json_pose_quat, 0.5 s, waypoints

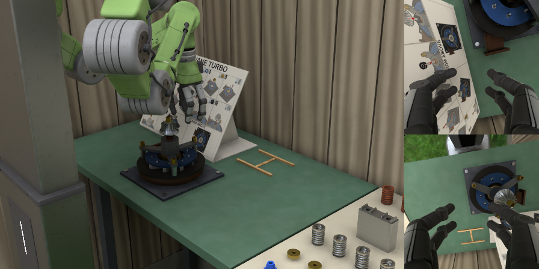R 302 -31 229, 1 2 -100, 12 99 2, 58, tips 18 -37 147, 18 37 147, -18 37 147, -18 -37 147. L 435 222 145, 0 0 -100, -97 25 0, 53, tips 18 34 147, 18 -34 147, -18 -34 146, -18 34 147. Base. Camera -534 -1170 773, 56 72 -40, 78 -62 -3
{"right": {"position": [0.302, -0.031, 0.229], "rotation": [0.003, 0.058, 0.998, 0.009], "gripper": 0.058, "thumb": [0.018, -0.037, 0.147], "index": [0.018, 0.037, 0.147], "middle": [-0.018, 0.037, 0.147], "ring": [-0.018, -0.037, 0.147]}, "left": {"position": [0.435, 0.222, 0.145], "rotation": [0.002, 0.613, -0.790, 0.000], "gripper": 0.053, "thumb": [0.018, 0.034, 0.147], "index": [0.018, -0.034, 0.147], "middle": [-0.018, -0.034, 0.146], "ring": [-0.018, 0.034, 0.147]}, "base": [0.000, 0.000, 0.000]}

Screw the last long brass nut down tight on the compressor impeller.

{"right": {"position": [0.289, -0.093, 0.235], "rotation": [0.000, 0.058, 0.998, 0.000], "gripper": 0.059, "index": [0.018, 0.037, 0.146], "ring": [-0.018, -0.038, 0.147]}, "left": {"position": [0.436, 0.222, 0.145], "rotation": [0.001, 0.613, -0.790, 0.000], "index": [0.018, -0.034, 0.146], "middle": [-0.018, -0.034, 0.147]}}
